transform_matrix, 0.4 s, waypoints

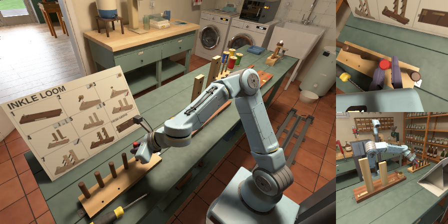R 482 359 91, 66 38 -65, 50 -87 -1, 14. Camera 140 576 601, 51 -57 -65, -72 -70 5
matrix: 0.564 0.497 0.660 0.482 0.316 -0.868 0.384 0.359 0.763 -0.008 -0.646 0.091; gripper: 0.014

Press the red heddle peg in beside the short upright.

matrix: 0.738 0.154 0.657 0.471 -0.100 -0.938 0.333 0.325 0.668 -0.312 -0.676 0.145; gripper: 0.000
